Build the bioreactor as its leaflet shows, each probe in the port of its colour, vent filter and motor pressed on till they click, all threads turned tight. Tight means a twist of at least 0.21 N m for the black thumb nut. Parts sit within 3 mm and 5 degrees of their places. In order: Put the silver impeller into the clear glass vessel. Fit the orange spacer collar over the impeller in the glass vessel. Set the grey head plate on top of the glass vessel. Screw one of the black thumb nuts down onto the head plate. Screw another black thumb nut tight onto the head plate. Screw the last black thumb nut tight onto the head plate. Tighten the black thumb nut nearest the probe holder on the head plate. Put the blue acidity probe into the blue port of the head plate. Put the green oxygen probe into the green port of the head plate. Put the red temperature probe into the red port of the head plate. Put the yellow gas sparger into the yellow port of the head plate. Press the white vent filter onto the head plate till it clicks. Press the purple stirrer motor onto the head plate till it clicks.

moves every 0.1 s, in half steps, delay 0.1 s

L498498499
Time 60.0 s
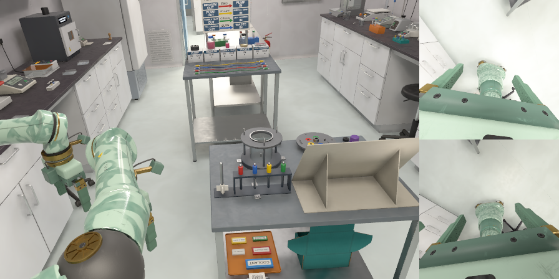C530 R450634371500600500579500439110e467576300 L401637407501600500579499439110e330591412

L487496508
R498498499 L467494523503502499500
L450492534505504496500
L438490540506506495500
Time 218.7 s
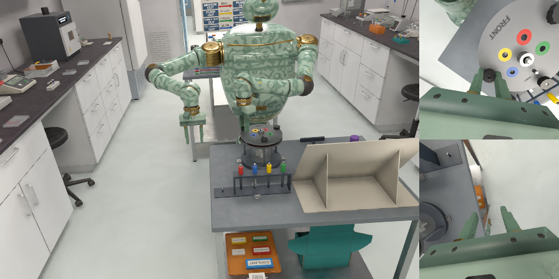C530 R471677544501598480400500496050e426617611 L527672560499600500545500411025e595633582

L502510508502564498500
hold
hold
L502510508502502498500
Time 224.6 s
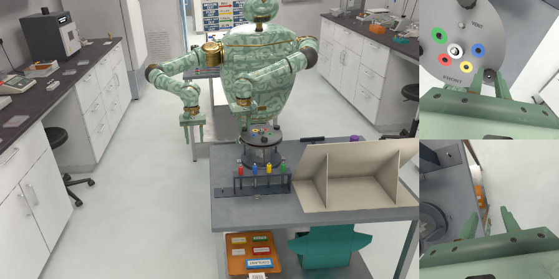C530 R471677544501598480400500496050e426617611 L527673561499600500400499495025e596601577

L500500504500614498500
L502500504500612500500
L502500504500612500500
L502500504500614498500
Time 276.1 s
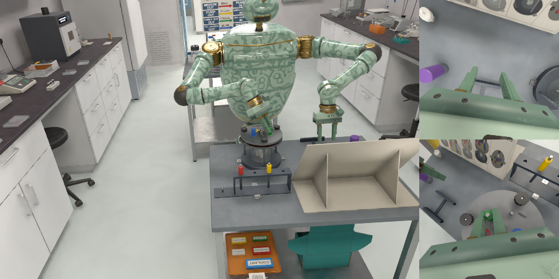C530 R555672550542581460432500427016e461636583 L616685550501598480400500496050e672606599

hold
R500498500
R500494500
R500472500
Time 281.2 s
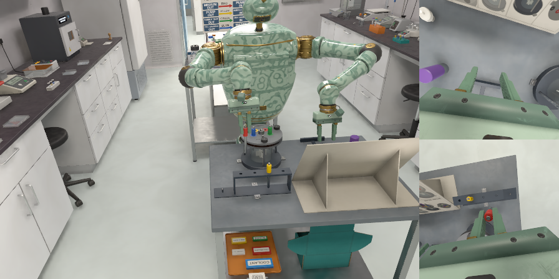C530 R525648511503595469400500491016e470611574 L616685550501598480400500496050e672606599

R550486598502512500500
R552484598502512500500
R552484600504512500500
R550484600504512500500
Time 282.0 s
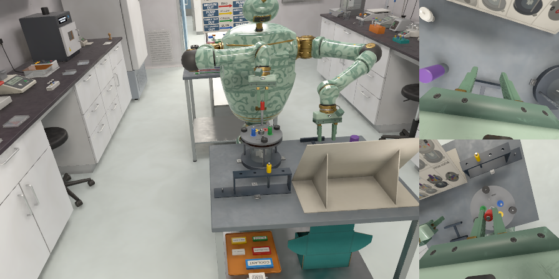C530 R547641553497595470400500509016e476592573 L616685550501598480400500496050e672606599

R513538527
R502540508e508534492
R502530502500500500500
R502516502
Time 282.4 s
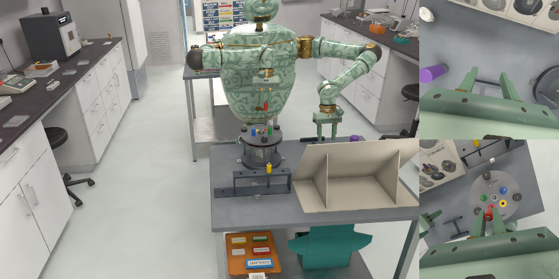C530 R551648560497596471401500512016e480594572 L616685550501598480400500496050e672607599

hold
hold
hold
hold
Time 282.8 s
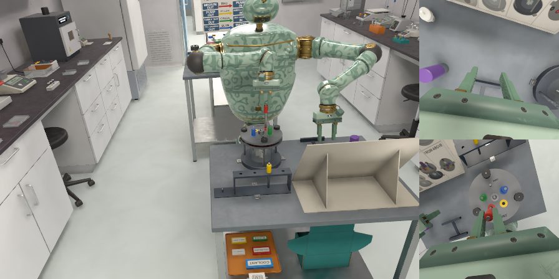C530 R551650560497595470401500511016e481596572 L616685550501598480400500496050e672607599

R500500502
R498502502
R496506502500500498500
R498508502
R500506500
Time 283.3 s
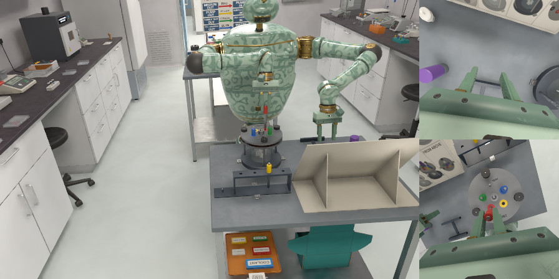C530 R550651560497596471401501511016e480596572 L616685550501598480400500496050e672607599

R500506500
R500508502
R498508502
R500506502
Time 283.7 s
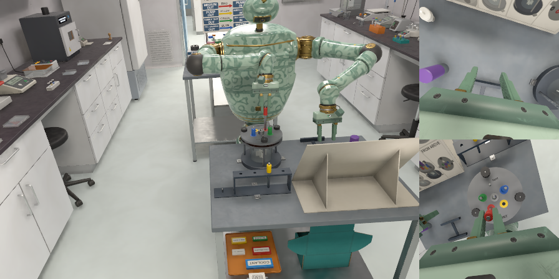C530 R550653560497596470401501511016e480598572 L616685550501598480400500496050e672607599

hold
R500500500
hold
hold
R500516502
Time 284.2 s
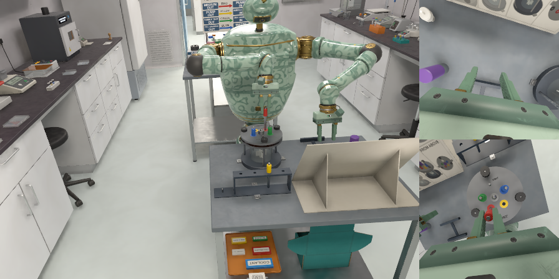C530 R550654560497596471401501511016e480598571 L616685550501598480400500496050e672607599

R500536502
R500548502
R500554500
R500552502e500546500
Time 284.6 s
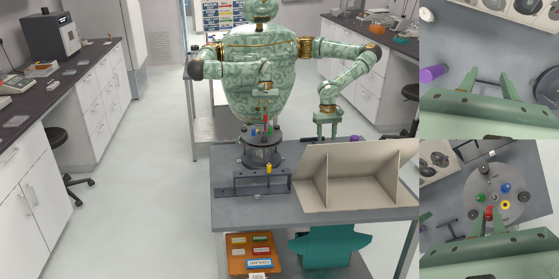C530 R550663560497596471401501512016e480603571 L616685550501598480400500496050e672607599

R500542502
R500530502
R500520502
R500508500
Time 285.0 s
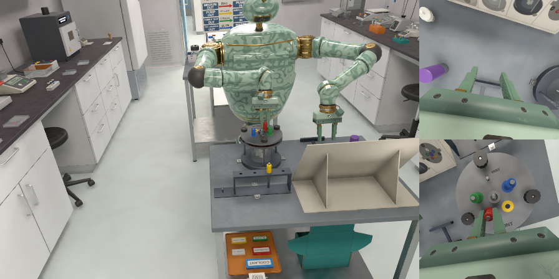C530 R550671560497595470401501512016e480611571 L616685550501598480400500496050e672606599

hold
hold
R500500502500500500518
hold
hold
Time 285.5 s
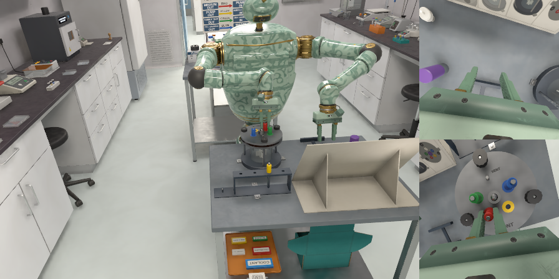C530 R550672560497596470401501512034e480612571 L616685550501598480400500496050e672606599

hold
R500494500
R500472500
R498448496500500500504
R497434478498494500500
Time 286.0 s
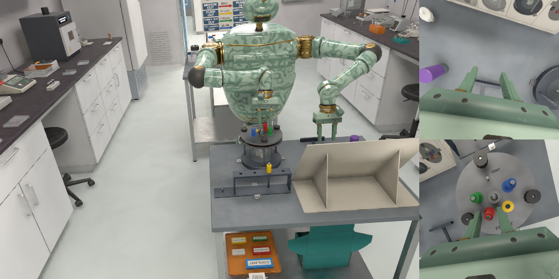C530 R550669560497596470401501511034e480610571 L616685550501598480400500496050e672606599

R496434456496488500500
R493464426494484502500e488508502
R492498404494482502500
R490516394492480500500
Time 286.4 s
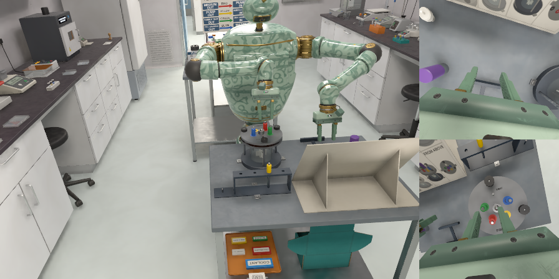C530 R550657550499595468400501503038e478605571 L616685550501598480400500496050e672607599

R490518392490478500500
R490518394490478500500
R492518394490478498500
R492520394490478498500
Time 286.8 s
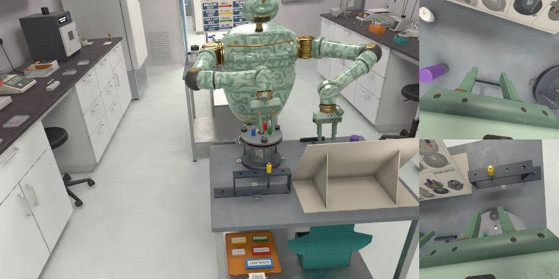C530 R548661527505593464401500487038e477615572 L616685550501598480400500496050e672607599

R490520396492478500500
R492524404492482500500
R493530418492486498500
R496536450494492498500
